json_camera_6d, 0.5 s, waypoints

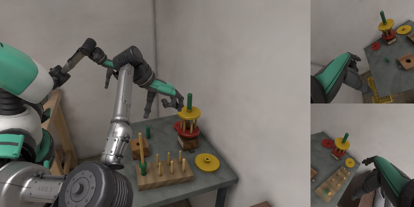R 25 25 657, 4 88 48, 92 -22 33, 96, tips 15 -12 123, 23 105 124, 6 106 125, -10 40 66, -22 39 60. L -187 -97 984, 4 88 48, -92 22 -32, 72, tips 15 12 123, 15 -105 124, 6 -44 76, -10 -40 69, -21 -38 62. Base. Camera 687, -4 -88 -48
{"right": {"position": [0.025, 0.025, 0.657], "rotation": [-0.391, -0.429, 0.814, 0.920, -0.220, 0.325], "gripper": 0.096, "thumb": [0.015, -0.012, 0.123], "index": [0.023, 0.105, 0.124], "middle": [0.006, 0.106, 0.125], "ring": [-0.010, 0.040, 0.066], "little": [-0.022, 0.039, 0.060]}, "left": {"position": [-0.187, -0.097, 0.984], "rotation": [0.391, 0.430, -0.814, -0.920, 0.221, -0.325], "gripper": 0.072, "thumb": [0.015, 0.012, 0.123], "index": [0.015, -0.105, 0.124], "middle": [0.006, -0.044, 0.076], "ring": [-0.010, -0.040, 0.069], "little": [-0.021, -0.038, 0.062]}, "base": [0.000, 0.000, 0.000]}

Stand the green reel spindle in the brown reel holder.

{"right": {"position": [0.007, 0.037, 0.667], "rotation": [-0.540, -0.385, 0.748, 0.841, -0.289, 0.458], "gripper": 0.060, "thumb": [0.015, 0.010, 0.124], "index": [0.023, 0.081, 0.126], "middle": [0.006, 0.083, 0.125], "ring": [-0.010, 0.041, 0.067], "little": [-0.021, 0.040, 0.061]}, "left": {"position": [-0.152, -0.078, 0.998], "rotation": [0.454, 0.358, -0.816, -0.888, 0.255, -0.382], "gripper": 0.041, "thumb": [0.015, -0.009, 0.125], "index": [0.015, -0.083, 0.126], "middle": [0.006, -0.043, 0.075], "ring": [-0.010, -0.040, 0.066], "little": [-0.021, -0.039, 0.060]}, "base": [0.000, 0.000, 0.000]}
